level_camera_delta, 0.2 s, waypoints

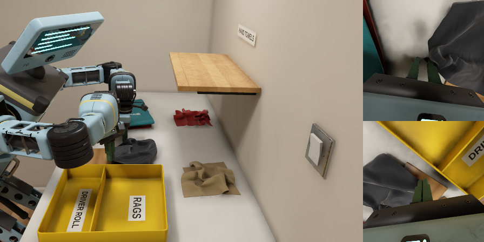R -220 598 1023, 7 100 -5, -56 0 -83, 1. L -209 644 1274, 0 100 1, 10 1 -99, 21. Base. Camera 661, 2 40 92, 100 -5 0

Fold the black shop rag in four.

R500500500500500500499 L500505500500499501500 B501500500
